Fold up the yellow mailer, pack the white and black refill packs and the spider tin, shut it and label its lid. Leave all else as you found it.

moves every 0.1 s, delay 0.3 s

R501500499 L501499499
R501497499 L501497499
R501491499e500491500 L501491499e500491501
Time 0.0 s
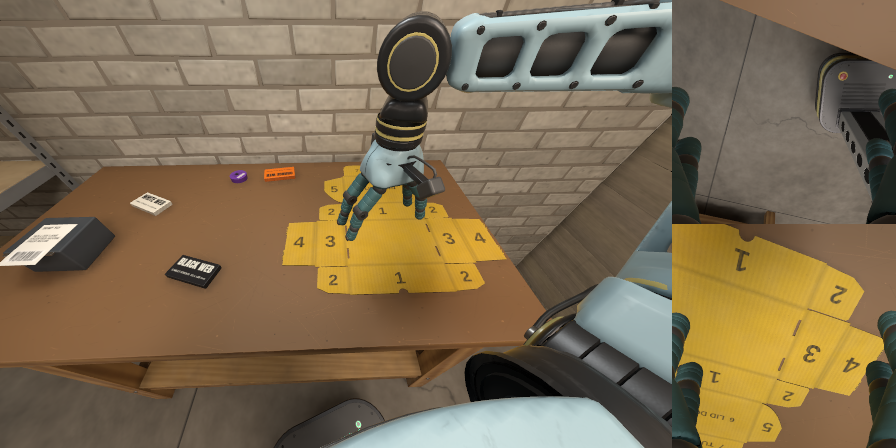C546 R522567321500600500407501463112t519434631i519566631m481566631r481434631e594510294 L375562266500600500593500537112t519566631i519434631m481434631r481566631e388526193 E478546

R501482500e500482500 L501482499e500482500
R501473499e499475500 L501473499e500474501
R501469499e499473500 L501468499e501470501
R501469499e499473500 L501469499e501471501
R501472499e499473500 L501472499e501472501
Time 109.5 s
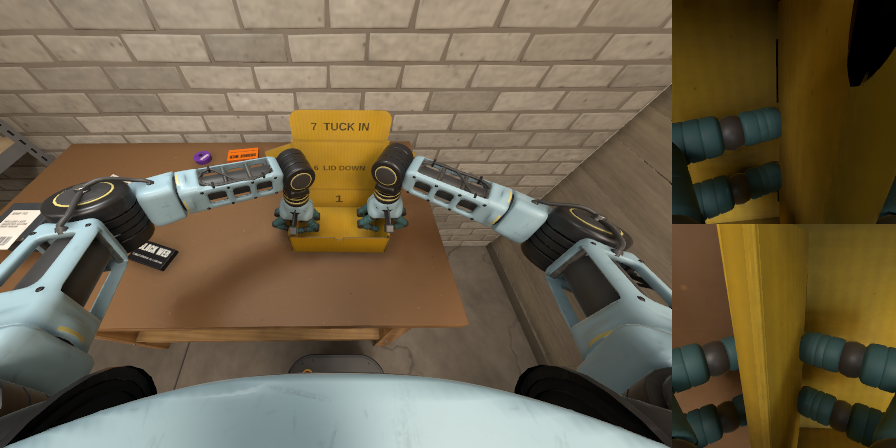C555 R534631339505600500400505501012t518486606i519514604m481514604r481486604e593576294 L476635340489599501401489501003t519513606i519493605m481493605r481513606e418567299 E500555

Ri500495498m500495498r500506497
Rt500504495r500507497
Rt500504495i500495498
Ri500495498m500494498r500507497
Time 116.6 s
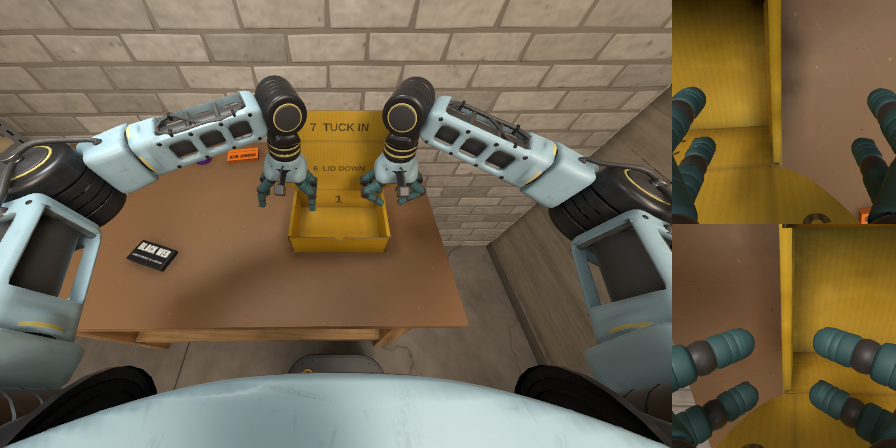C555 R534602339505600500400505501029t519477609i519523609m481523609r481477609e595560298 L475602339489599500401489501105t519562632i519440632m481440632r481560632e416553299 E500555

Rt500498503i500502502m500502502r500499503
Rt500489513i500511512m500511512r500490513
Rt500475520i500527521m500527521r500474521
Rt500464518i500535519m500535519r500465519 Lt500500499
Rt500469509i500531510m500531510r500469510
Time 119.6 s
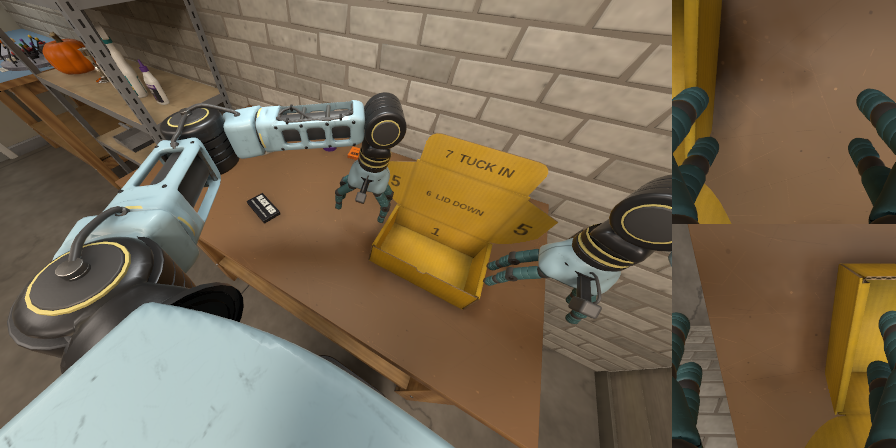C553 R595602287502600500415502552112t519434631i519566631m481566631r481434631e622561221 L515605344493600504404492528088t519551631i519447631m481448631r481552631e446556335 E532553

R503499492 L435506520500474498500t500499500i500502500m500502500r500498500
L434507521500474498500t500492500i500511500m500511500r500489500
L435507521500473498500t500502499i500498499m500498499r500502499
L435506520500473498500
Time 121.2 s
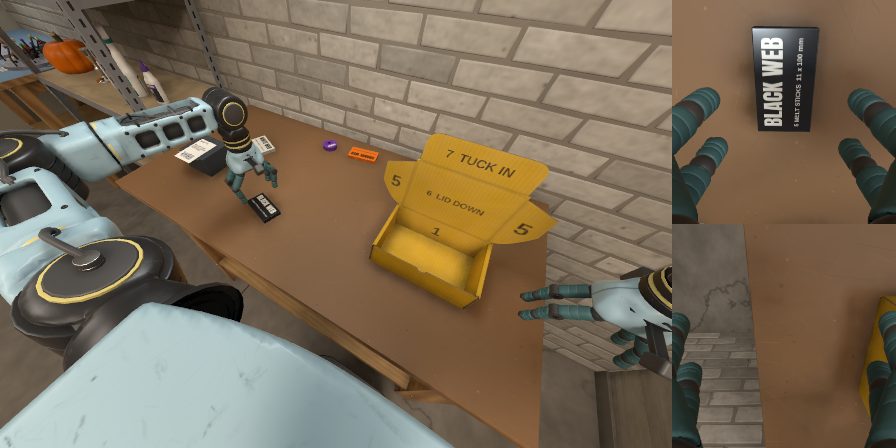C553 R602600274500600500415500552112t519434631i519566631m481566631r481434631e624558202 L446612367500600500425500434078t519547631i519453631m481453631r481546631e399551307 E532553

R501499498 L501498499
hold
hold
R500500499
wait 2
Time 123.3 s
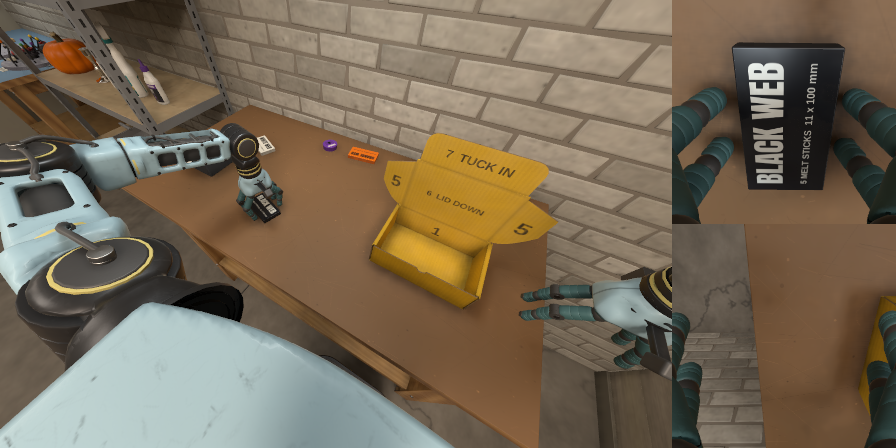C553 R602600274500600500415500552112t519434631i519566631m481566631r481434631e624558202 L447631367500600500425500434070t519543631i519457631m481457631r481543631e401554309 E532553

Lt500495500i500505500r500495500
Lt500495500i500505500m500505500r500495500
Lt500499500i500500499m500505500r500495500
Lm500505500r500499500
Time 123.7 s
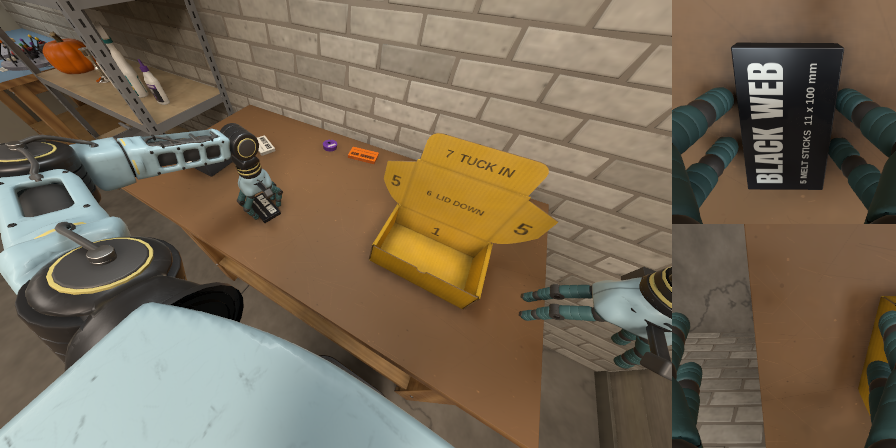C553 R602600274500600500415500552112t519434631i519566631m481566631r481434631e624558202 L447631367500600500425500434060t519538631i519462631m481461631r481538631e401554309 E532553

Lt500497500i500504500m500503500r500497500
Lt500494499i500511499m500508499r500491499
Lt500490498i500515498m500514497r500486497
Li500515498r500486497
Lm500513498
Lr500487498
hold
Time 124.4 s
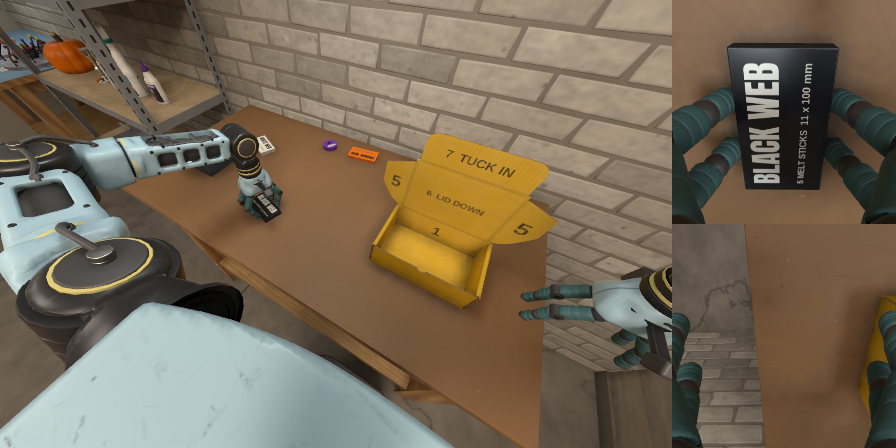C553 R602600274500600500415500552112t519434631i519566631m481566631r481434631e624558202 L447631367500600500425500434053t519534631i519464631m481465631r481534631e401554309 E532553

hold
L500483499
L501467498
L506457496500502500500
L515460493500505500500
L532469487500511500500
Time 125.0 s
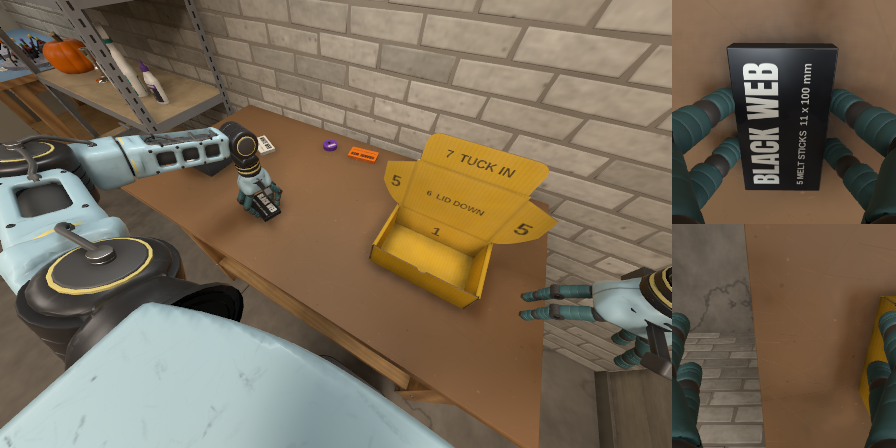C553 R602600274500600500415500552112t519434631i519566631m481566631r481434631e624558202 L447628367500600500425500434052t519533631i519465631m481465631r481533631e401554309 E532553

L549479482500517500500
L561486477500521500500
L565490475500522500500e525505528
L567491474500522500500e530505530
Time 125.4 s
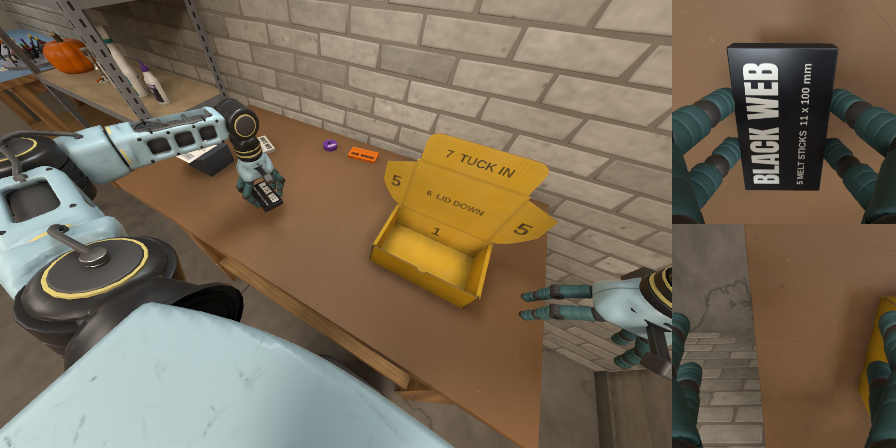C553 R602600274500600500415500552112t519434631i519566631m481566631r481434631e625558202 L454615364500600500420500441052t519533631i519465631m481465631r481533631e400552308 E532553

L567491474500523500500e536502532
L567492474500523500500e542505532
L566492474500523500500e547504531
L567492474499523499500
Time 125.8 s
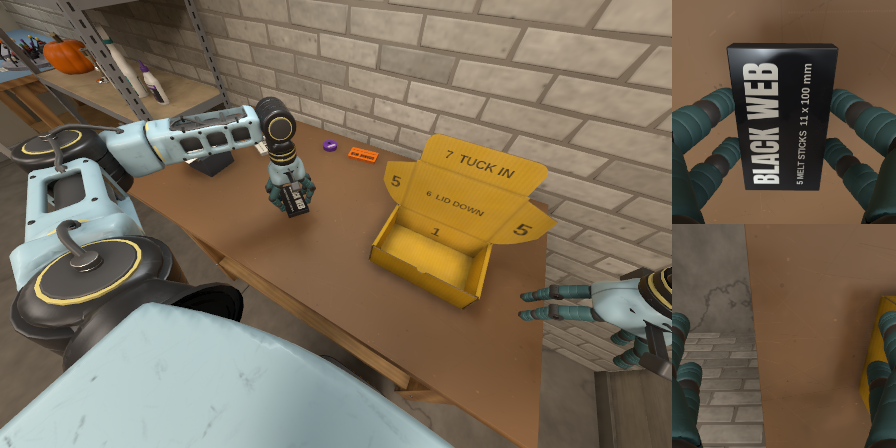C553 R602601274500600500415500552112t519434631i519566631m481566631r481434631e624558202 L476612356500600500407500464052t519533631i519465631m481465631r481533631e408554317 E532553

L566491474499523499500
L567491473500523499500
L566491474500522499500
L567492474500522499500
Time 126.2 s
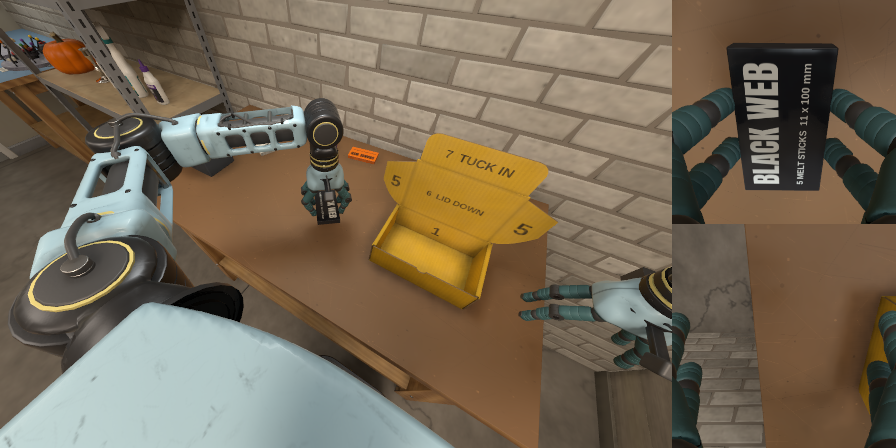C553 R602601274500600500415500552112t519434631i519566631m481566631r481434631e624558202 L499609348499600500400499491052t519533631i519465631m481465631r481533631e423556328 E532553

L566492474500523499500e565498508
L566492474500523499500e566495503
L566491474500523499500e567495497
L566491474500523499500e566494492
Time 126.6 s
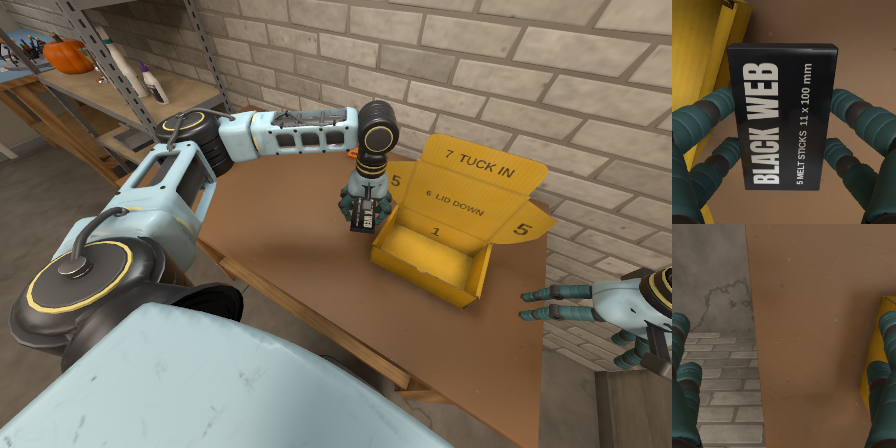C553 R602601274500600500415500552112t519434631i519566631m481566631r481434631e624558202 L522607339499600500402499518052t519533631i519465631m481465631r481533631e444557335 E532553

Re500500502 L563492475500521499500
L543495483501515498500
L522496491
hold
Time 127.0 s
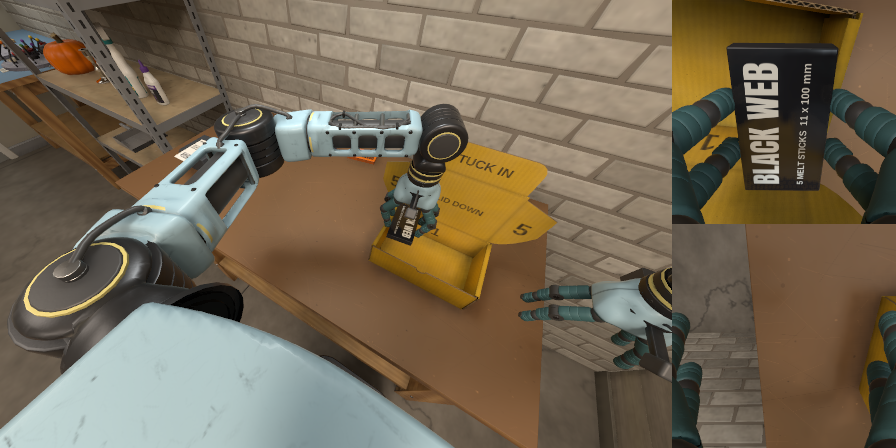C553 R602600274500600500415500552112t519434631i519566631m481566631r481434631e624557202 L545604330499600499410499544052t519533631i519465631m481465631r481533631e467555335 E532553

L498499501500500499500
hold
hold
hold
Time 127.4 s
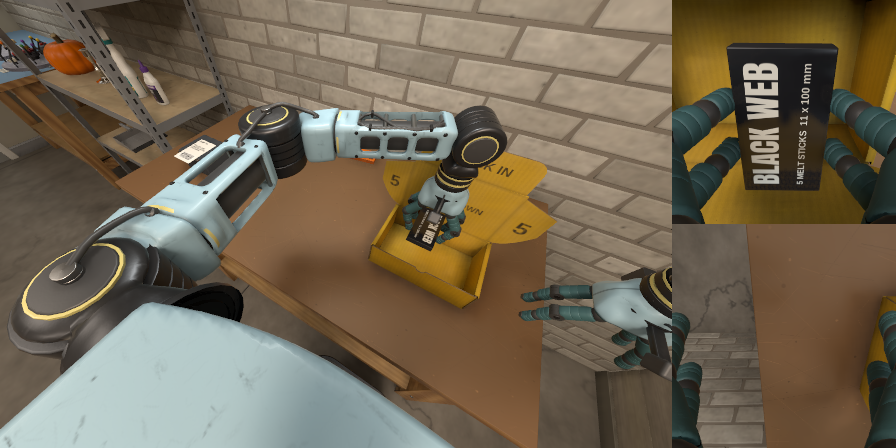C553 R602600274500600500415500552112t519434631i519566631m481566631r481434631e624557202 L554603327500600500415500553052t519533631i519465631m481465631r481533631e477553332 E532553

hold
hold
L497499500
L497500501
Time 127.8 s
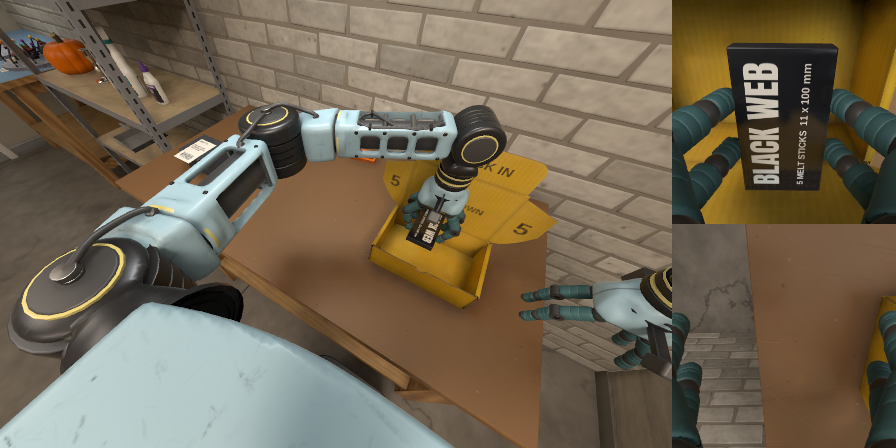C553 R602601274500600500415500552112t519434631i519566631m481566631r481434631e624557202 L554603327500600500415500552052t519533631i519465631m481465631r481533631e477553332 E532553

hold
hold
hold
L498515501
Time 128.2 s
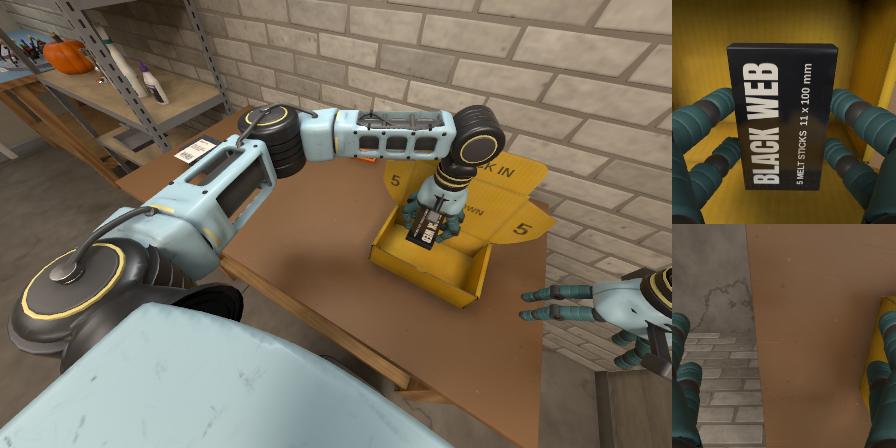C553 R602600274500600500415500552112t519434631i519566631m481566631r481434631e624557202 L554603328500600500415500552052t519533631i519465631m481465631r481533631e477553332 E532553

L497531502
L497544502
L497547501
L498546500
L499541499
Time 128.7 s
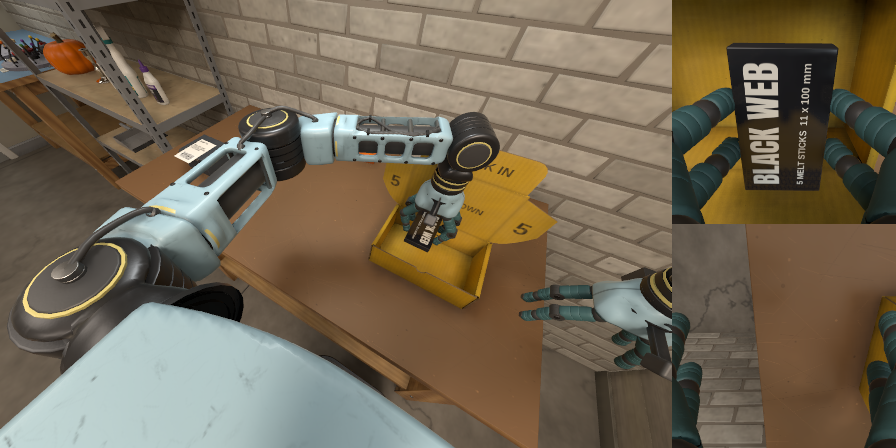C553 R602600274500600500415500552112t519434631i519566631m481566631r481434631e624557202 L553607328500600500415500552052t519533631i519465631m481465631r481533631e477555332 E532553

L499533499
L498523499
L498513499
hold
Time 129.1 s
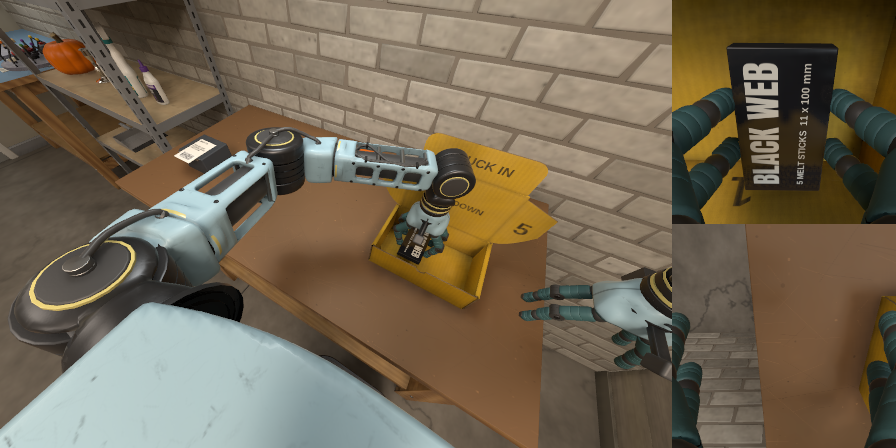C553 R602600274500600500415500552112t519434631i519566631m481566631r481434631e624557202 L553623328500600500415500552052t519533631i519465631m481465631r481533631e477563331 E532553

hold
hold
Lt500494500i500511499m500510499r500490499
Lt500498500i500504500m500503500r500497500
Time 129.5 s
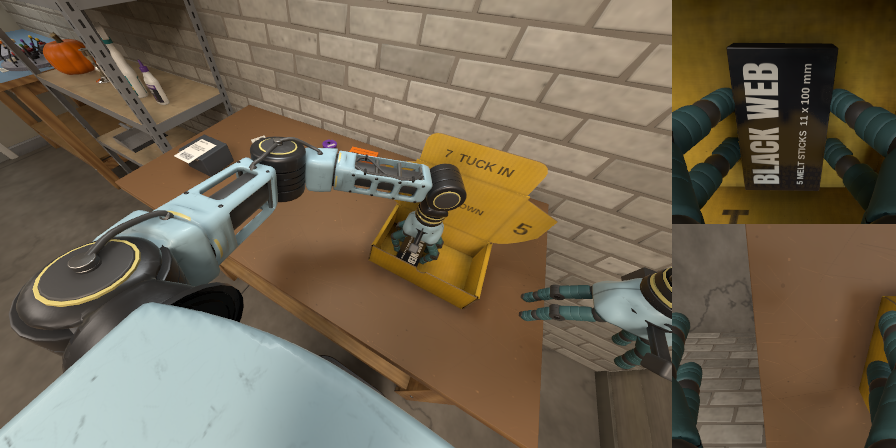C553 R602600274500600500415500552112t519434631i519566631m481566631r481434631e624557202 L553630328500600500415500552052t519533631i519465631m481465631r481533631e477566331 E532553

Lt500501500i500499500m500499500r500501500
Lt500503500i500497500m500497500r500503500
Lt500505500i500495500m500495500r500505500
Lt500507500i500493500m500493500r500507500
Li500496500m500496500
Lt500503500i500499500m500499500r500503500
hold
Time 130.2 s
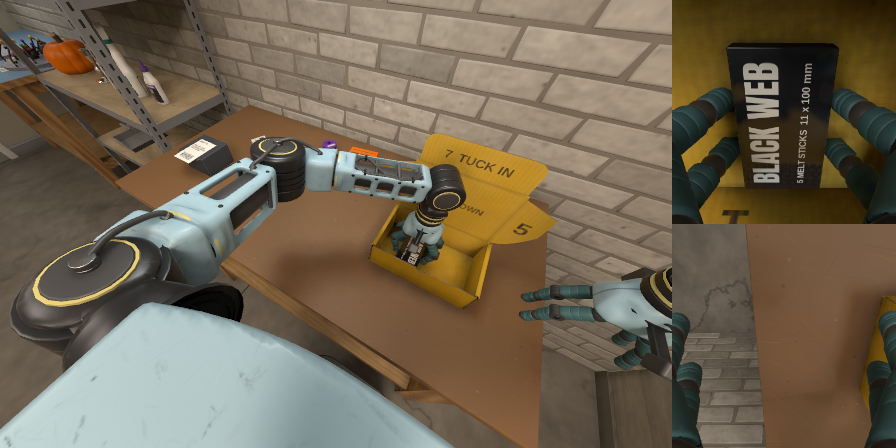C553 R602600274500600500415500552112t519434631i519566631m481566631r481434631e624557202 L553630328500600500415500552059t519537631i519462631m481462631r481537631e477566331 E532553

hold
R475499497 L499482500t500512500i500488500m500488500r500512500
R451499495 L499465500t500519500i500481500m500481500r500519500
R432499493 L499452500t500516500
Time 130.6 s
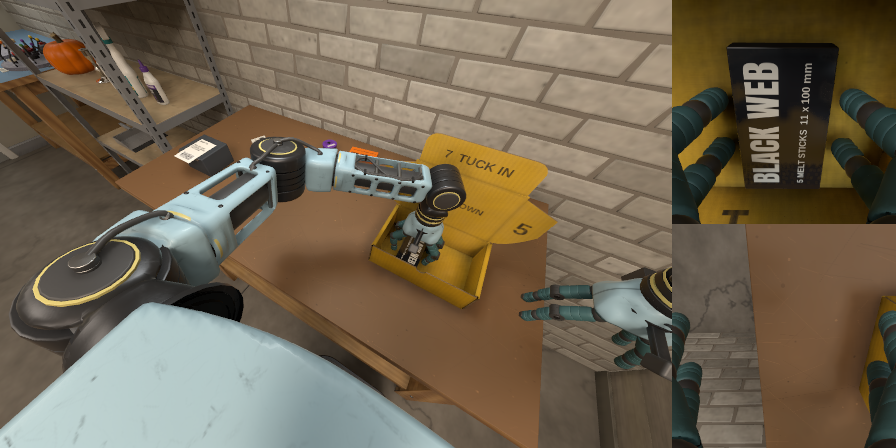C553 R602600274500600500415500552112t519434631i519566631m481566631r481434631e624557202 L553630328500600500415500552067t519542631i519458631m481458631r481541631e477566331 E532553

R431499493 L498448500
R450499494 L498448500
L499451500i500499500m500499500e503477501
L499466499e502482501
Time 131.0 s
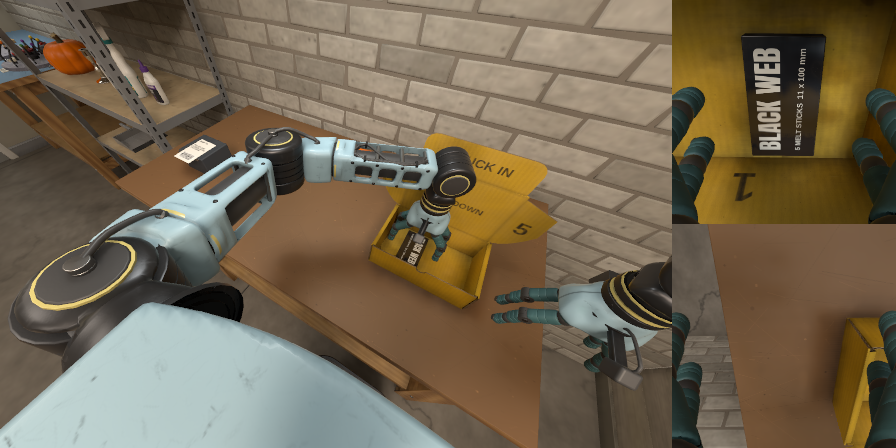C553 R586600272501600500415500552112t519434631i519566631m481566631r481434631e624559206 L553618328500600500415500552102t519559631i519442631m481442631r481558631e476562332 E532553

Re500499501 L500482498
L499494499
hold
R498500500
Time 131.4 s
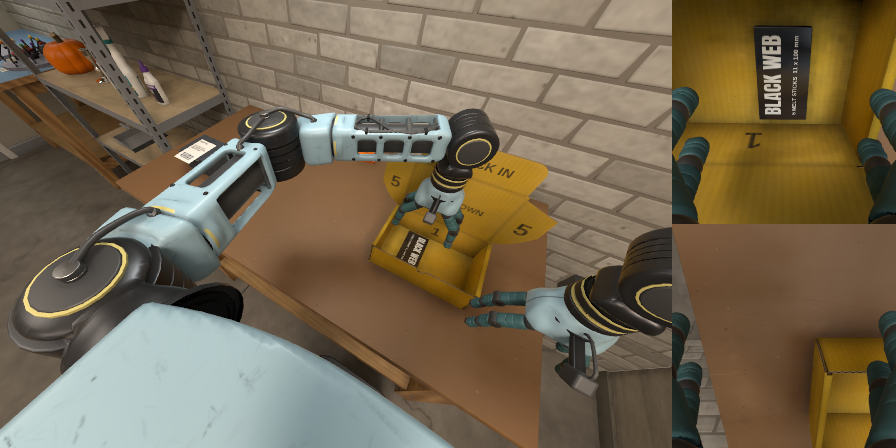C553 R577600271500600500415500552112t519434631i519566631m481566631r481434631e623559213 L553603328500600500415500552105t519561631i519440631m481440631r481560631e477554332 E532553

hold
hold
hold
R498499500
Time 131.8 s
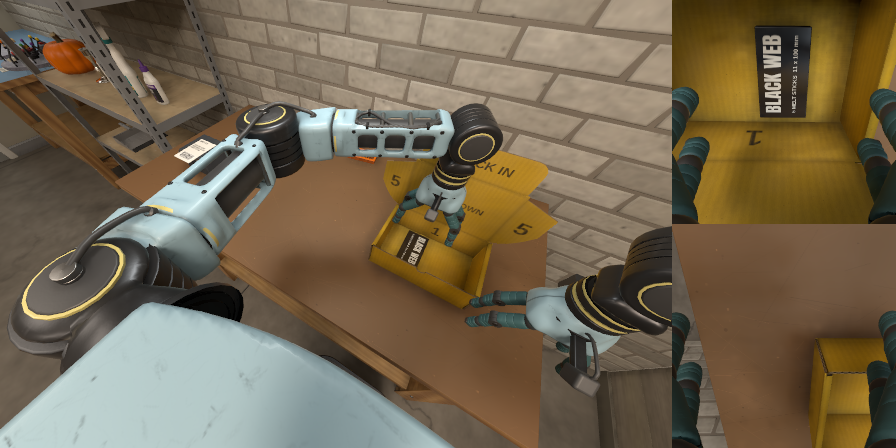C553 R577600271500600500415500552112t519434631i519566631m481566631r481434631e624559212 L553603328500600500415500552105t519561631i519440631m481440631r481560631e477553332 E532553

hold
hold
R498500500
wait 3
B499501498
B497504492
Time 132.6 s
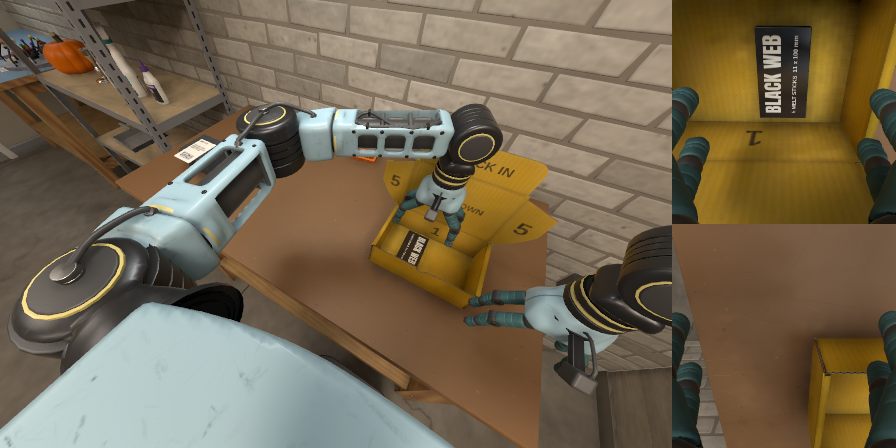C553 R577600271500600500415500552112t519434631i519566631m481566631r481434631e623560213 L553603328500600500415500552105t519561631i519440631m481440631r481560631e477553332 E532553

B494509482
B491513472
B488518463
B485522455
B483526447
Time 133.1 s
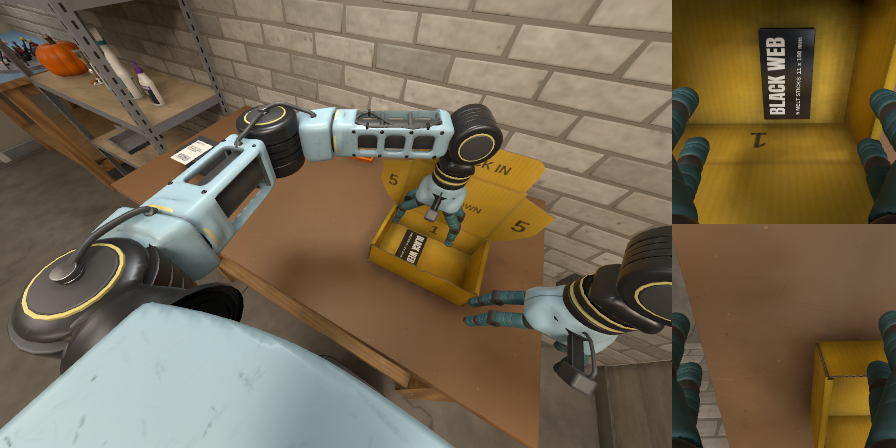C553 R576601271500600500415500552112t519434631i519566631m481566631r481434631e623560213 L553603328500600500415500552105t519561631i519440631m481440631r481560631e476553332 E532553

B481529440
B480533434
B478536429
B477538424
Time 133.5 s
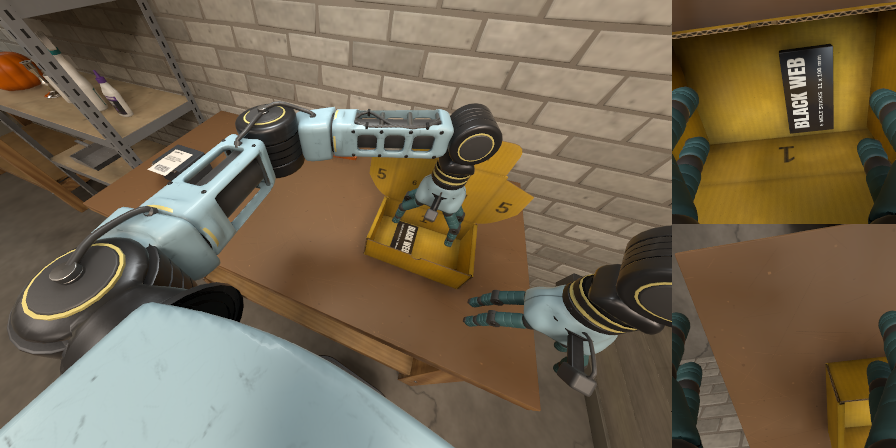C553 R576600271500600500415500552112t519434631i519566631m481566631r481434631e623560213 L553603328500600500415500552105t519561631i519440631m481440631r481560631e476553332 E532553

R498499500 B476539421
B475540419
B475541418
B475541418
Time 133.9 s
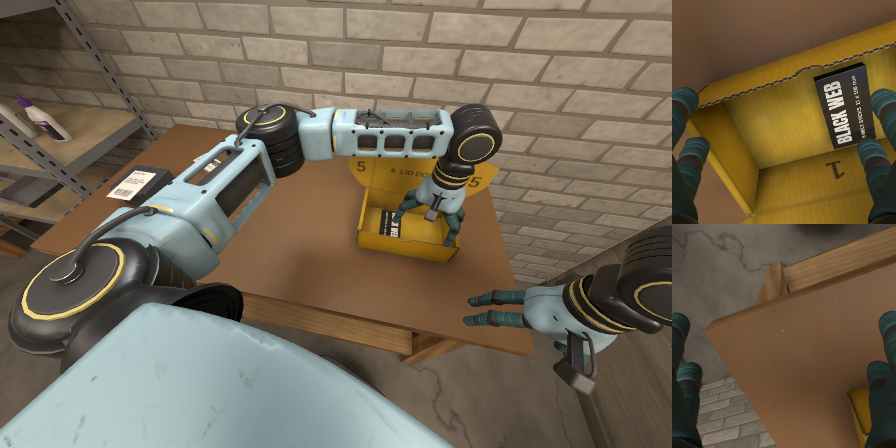C553 R577600272500600500415500552112t519434631i519566631m481566631r481434631e623560213 L553603328500600500415500552105t519561631i519440631m481440631r481560631e476553332 E532553

B476540419
B476538422
B477536426
B478534431
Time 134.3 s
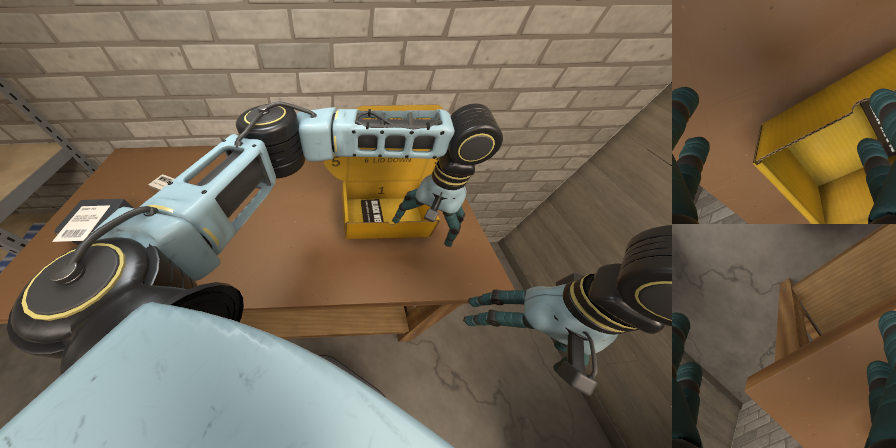C553 R577600272500600500415500552112t519434631i519566631m481566631r481434631e623560214 L553603329500600500415500552105t519561631i519440631m481440631r481560631e476553333 E532553

B480532436
B482528442
B484524450
B487520458
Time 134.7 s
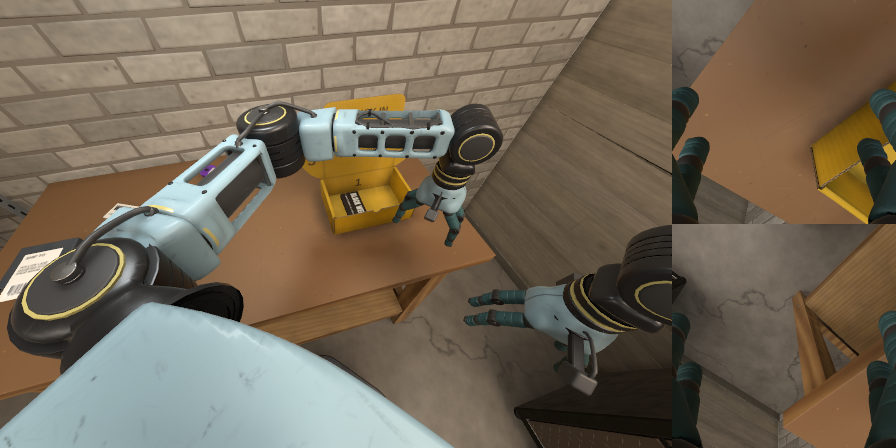C553 R577600272500600500415500552112t519434631i519566631m481566631r481434631e624560213 L553603329500600500415500552105t519561631i519440631m481440631r481560631e477553333 E532553

B489517467
B492512476
B495507485
hold
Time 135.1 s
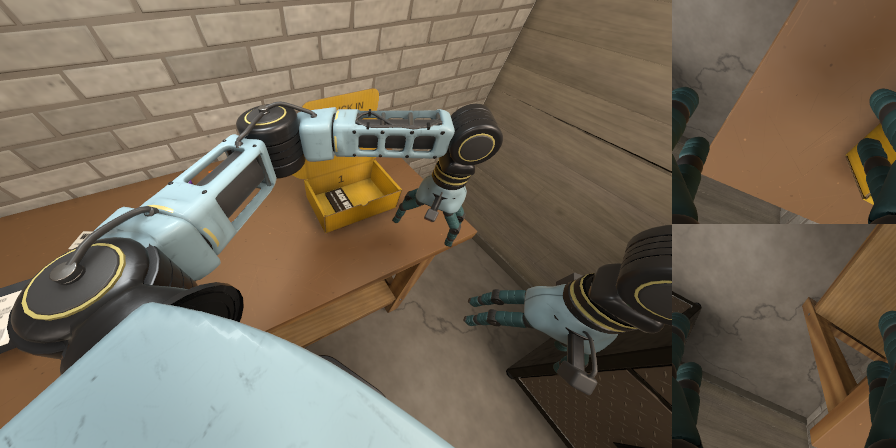C553 R577600272500600500415500552112t519434631i519566631m481566631r481434631e624560213 L553603329500600500415500552105t519561631i519440631m481440631r481560631e477553332 E532553

hold
hold
hold
hold
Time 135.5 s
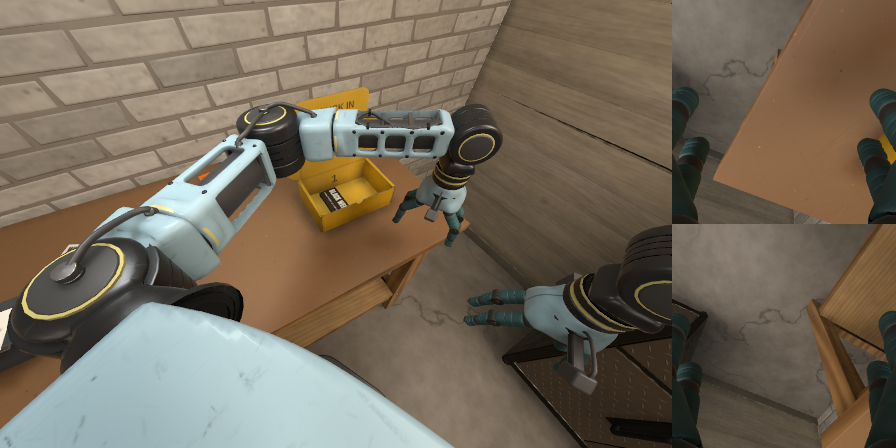C553 R577600272500600500415500552112t519434631i519566631m481566631r481434631e624560213 L553603329500600500415500552105t519561631i519440631m481440631r481560631e477553332 E532553

hold
E510494
E535482
E564467
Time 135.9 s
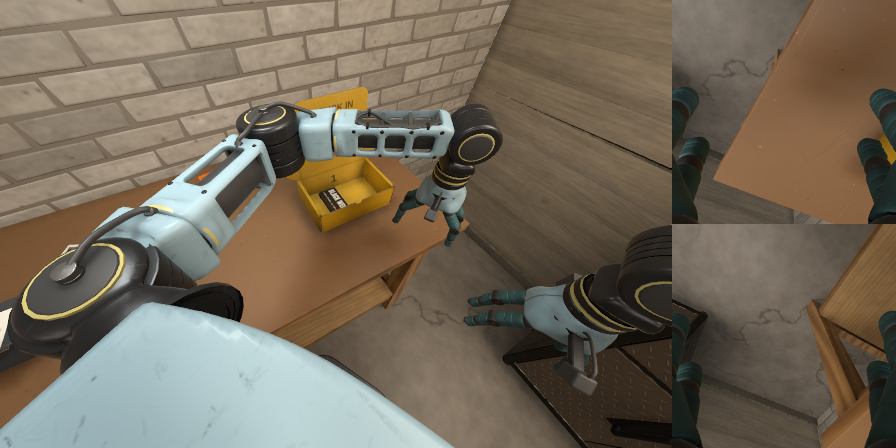C553 R577600271500600500415500552112t519434631i519566631m481566631r481434631e623560213 L553603328500600500415500552105t519561631i519440631m481440631r481560631e476553332 E532553

E583458
E580459
E556471
hold
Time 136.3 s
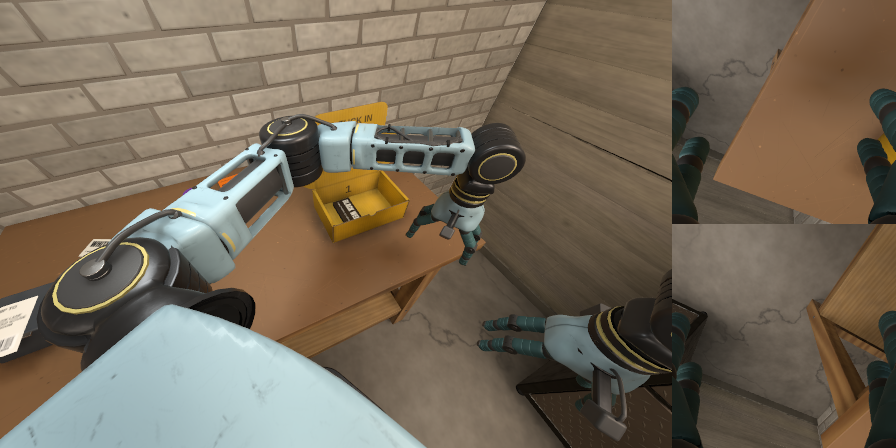C550 R581601262500600500421500562112t519434631i519566631m481566631r481434631e620561199 L564604321500600500421500562105t519561631i519440631m481440631r481560631e488554334 E538549

hold
hold
hold
hold
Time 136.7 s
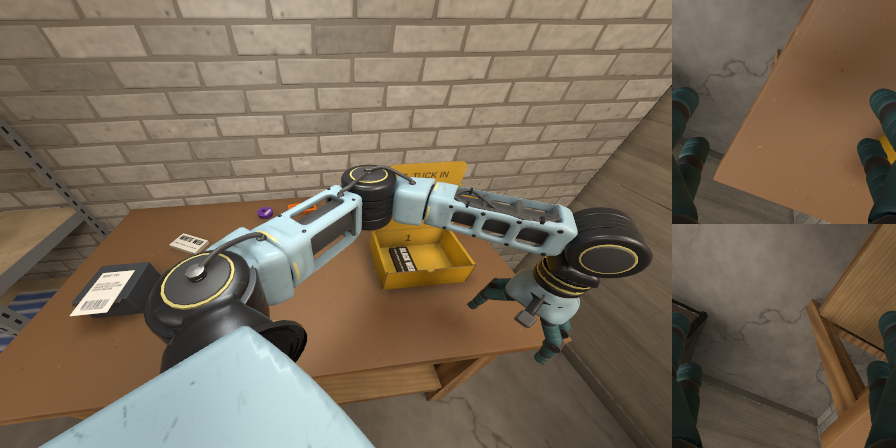C541 R586604238500600500441500581112t519434631i519566631m481566631r481434631e607563166 L586606300500600500441500581105t519561631i519440631m481440631r481560631e517557332 E554541

hold
R497499502 L480501515500501500500i500499500m500499500r500501500
R496499503 L461502531500503500500
L446503543500504500500
R496499503 L441502547500504500500
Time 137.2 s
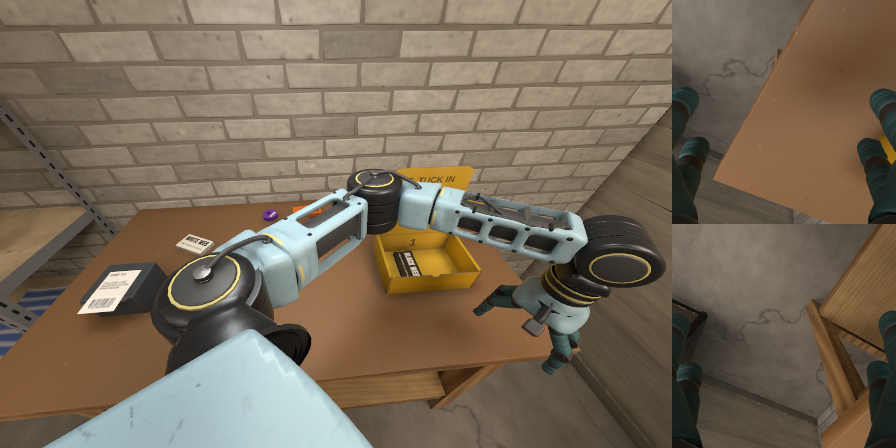C541 R586604237500600500442500582112t519434631i519566631m481566631r481434631e606563165 L587607299500600500442500582105t519561631i519440631m481440631r481560631e518557332 E555541

L441503546500504501500e436500529
L441503546501504501500
L442503545501504501500
L442502545501504501500
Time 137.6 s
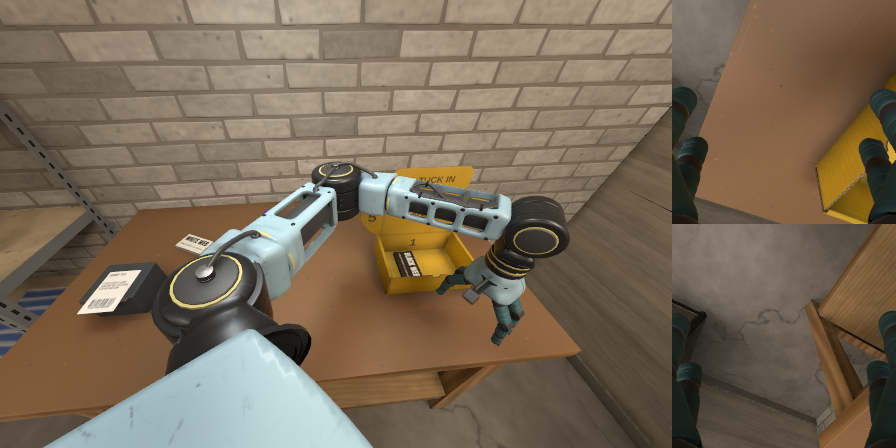C541 R585604238500600500442500582112t519434631i519566631m481566631r481434631e606564166 L570608312501600500446501584106t519561631i519439631m481439631r481561631e502558342 E555541

L442502545500504501500
L442503546500504501500
L442503546500504501500
L442503546501504501500
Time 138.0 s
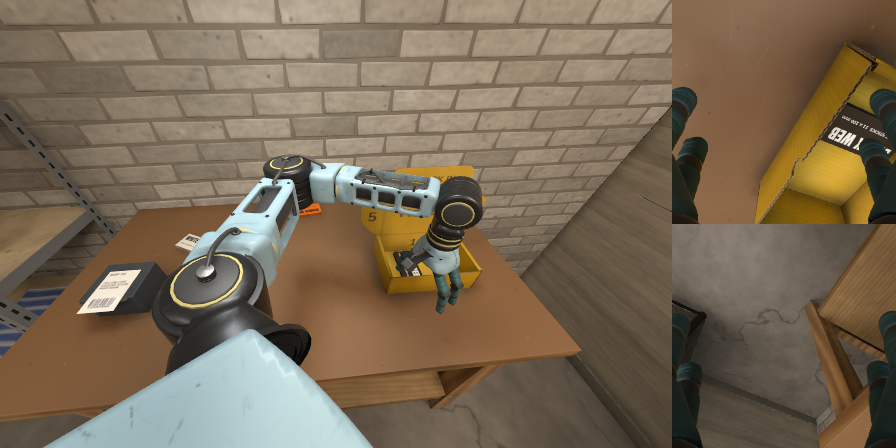C541 R585604238500600500442500582112t519434631i519566631m481566631r481434631e606564166 L550608328501600501450500587106t519561631i519439631m481439631r481561631e479558349 E555541

L442503545501504501500
L442503545501505501500
L442503545501504501500
L442502545501504501500
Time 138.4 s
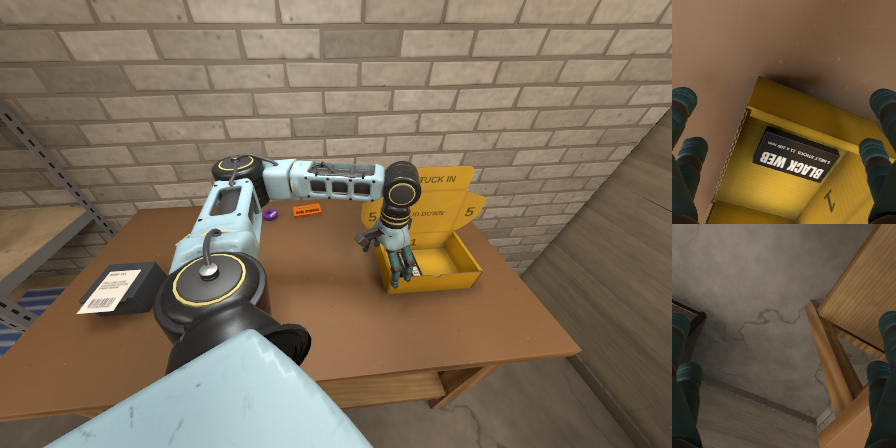C541 R586604238500600500442500582112t519434631i519566631m481566631r481434631e607564166 L531610344501600501454500589106t519561631i519439631m481439631r481561631e456557348 E555541

L442502546501504501500
L442502546501504501500
L442503545501504501500
L442503545501504501500e478498484
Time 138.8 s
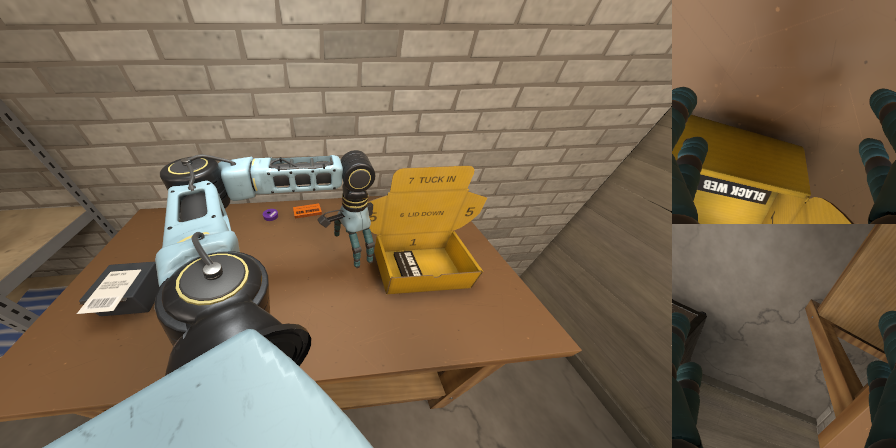C541 R586604238500600500442500582112t519434631i519566631m481566631r481434631e607564166 L511611360501600501459500591106t519561631i519439631m481439631r481561631e438555340 E555541

L442502545501504501500e483500486
L443502545501504501500
L443503545501504501500
L443503545502504501500
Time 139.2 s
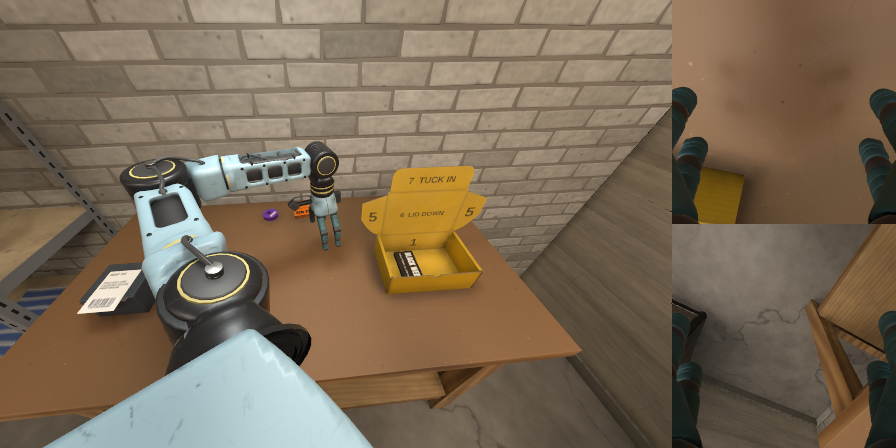C541 R586604238500600500442500582112t519434631i519566631m481566631r481434631e607564166 L491612376500600501464499593106t519561631i519439631m481439631r481561631e428553333 E555541

L443502545502504501500
L443502545502504501500
L443502545501504501500
L443502545501504501500
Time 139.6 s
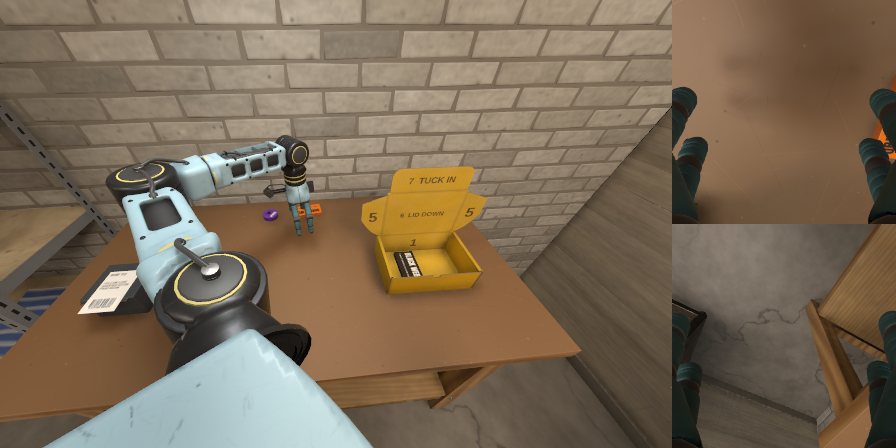C541 R586604238500600500442500582112t519434631i519566631m481566631r481434631e607564166 L472614391500600501468499595106t519561631i519439631m481439631r481561631e425553330 E555541

L443502545502504501500
L446502542502504501500
L462502529
hold
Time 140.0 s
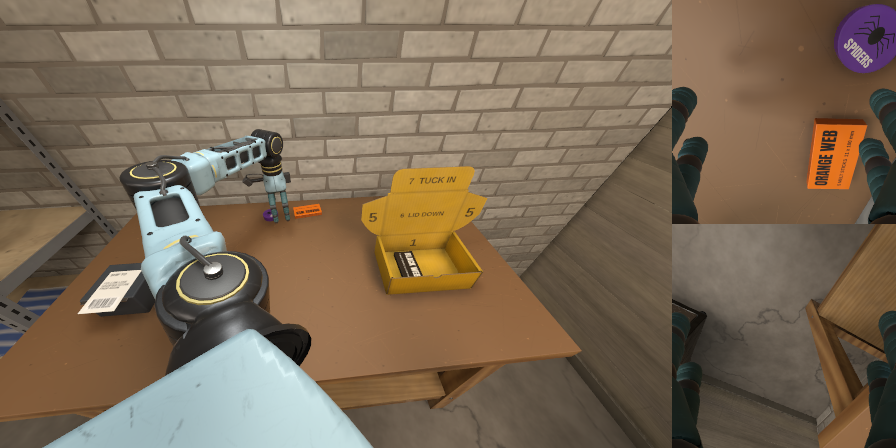C541 R586604238500600500442500582112t519434631i519566631m481566631r481434631e607564166 L452615407500600501473499596106t519561631i519439631m481439631r481561631e428554333 E555541

L494499504
hold
hold
hold
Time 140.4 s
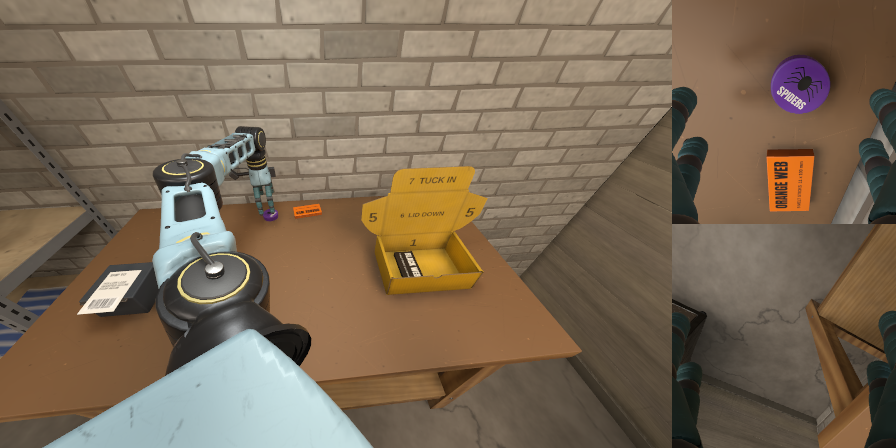C541 R586604238500600500442500582112t519434631i519566631m481566631r481434631e607564165 L440616416500600502476498597106t519561631i519439631m481439631r481561631e436555338 E555541

hold
hold
R501500497 L502499497
hold
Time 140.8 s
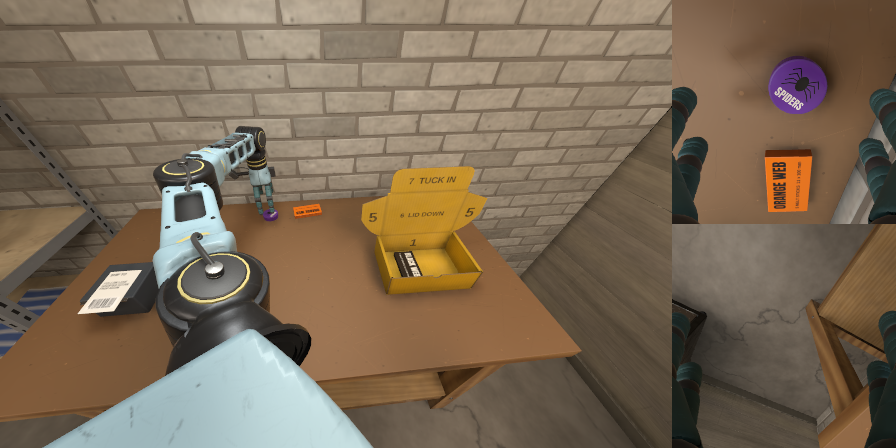C541 R586604238500600500442500582112t519434631i519566631m481566631r481434631e607564166 L440616417499600503476497597106t519561631i519439631m481439631r481561631e436555339 E555541

hold
hold
hold
L500515498
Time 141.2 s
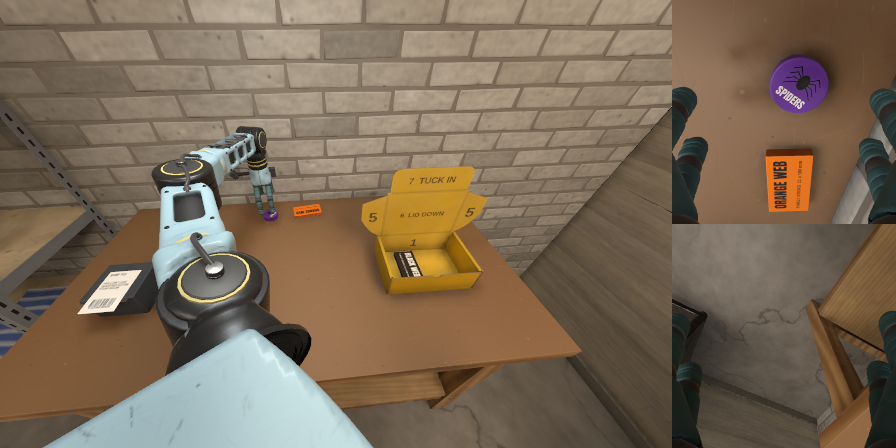C541 R586604237500600500442500582112t519434631i519566631m481566631r481434631e607564165 L440616416499600503476497597106t519561631i519439631m481439631r481561631e436555338 E555541

L500530498499501499500
L499537498
L499535498
L500531498
L499527498
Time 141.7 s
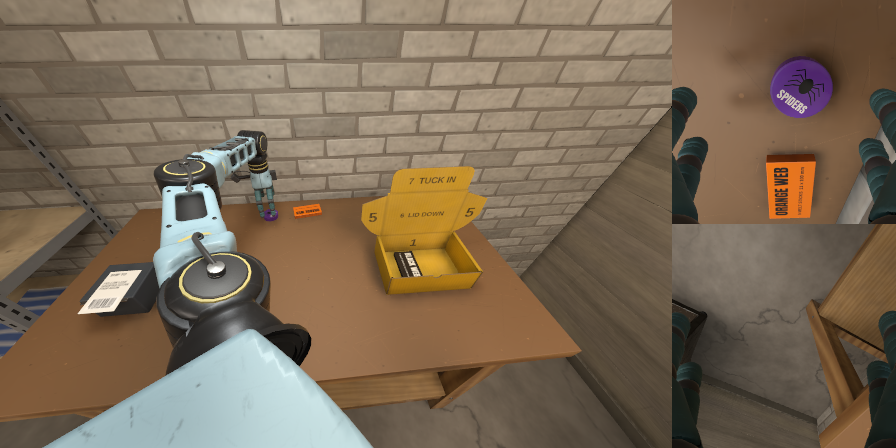C541 R586604238500600500442500582112t519434631i519566631m481566631r481434631e607564165 L440620416499600502476498597106t519561631i519439631m481439631r481561631e436556339 E555541

L500517498
L499508499
hold
hold
